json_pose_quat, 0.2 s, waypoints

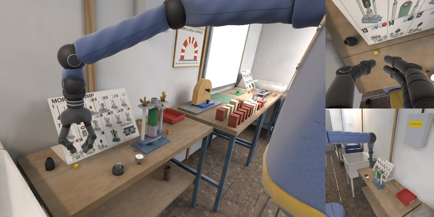R 806 101 102, -2 0 -100, -31 -95 1, 19, tips 0 -22 177, 15 20 178, -15 20 178. Base. Camera 149 402 528, 59 -74 -33, -76 -65 9
{"arm": {"position": [0.806, 0.101, 0.102], "rotation": [0.004, 0.987, -0.159, -0.012], "gripper": 0.019, "thumb": [0.000, -0.022, 0.177], "index": [0.015, 0.020, 0.178], "middle": [-0.015, 0.020, 0.178]}, "base": [0.000, 0.000, 0.000]}

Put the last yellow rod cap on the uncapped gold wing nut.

{"arm": {"position": [0.818, 0.112, 0.064], "rotation": [0.001, 0.987, -0.158, -0.004], "middle": [-0.015, 0.021, 0.178]}}
